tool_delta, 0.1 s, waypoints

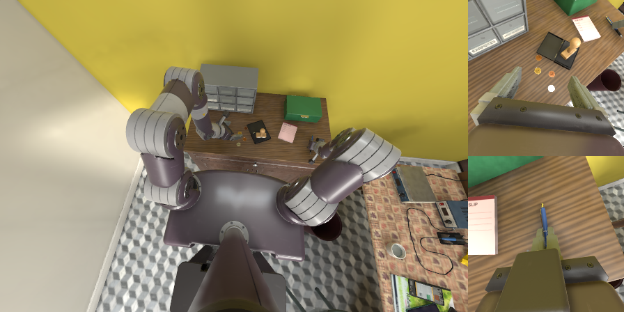R 480 866 416, 16 81 56, 96 -1 -27, 9. L 0 750 444, 56 70 44, 62 0 -79, 94. Camera 884, 0 93 36, 100 0 0

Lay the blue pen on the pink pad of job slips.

R499500502501500500492 L500500500500499500500
